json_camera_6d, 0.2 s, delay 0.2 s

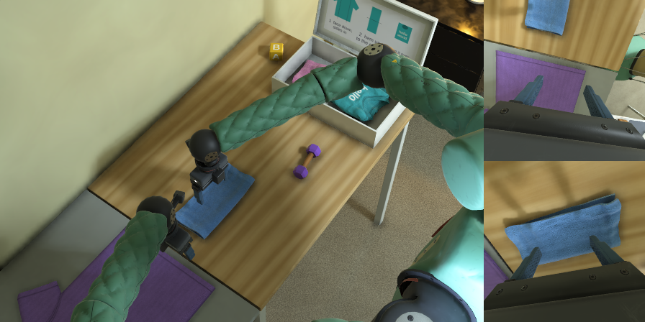R -87 79 1915, 5 58 82, 63 -65 42, 94. L -165 217 1682, 15 45 88, 80 47 -38, 79. Base. Camera 1670, -4 -58 -81
{"right": {"position": [-0.087, 0.079, 1.915], "rotation": [-0.772, -0.498, 0.395, 0.634, -0.648, 0.422], "gripper": 0.094}, "left": {"position": [-0.165, 0.217, 1.682], "rotation": [0.586, -0.757, 0.290, 0.796, 0.471, -0.380], "gripper": 0.079}, "base": [0.000, 0.000, 0.000]}

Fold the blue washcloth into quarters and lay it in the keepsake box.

{"right": {"position": [-0.087, 0.083, 1.916], "rotation": [-0.794, -0.478, 0.377, 0.607, -0.667, 0.432], "gripper": 0.094}, "left": {"position": [-0.162, 0.220, 1.679], "rotation": [0.586, -0.757, 0.289, 0.796, 0.471, -0.380], "gripper": 0.079}, "base": [0.000, 0.000, 0.000]}
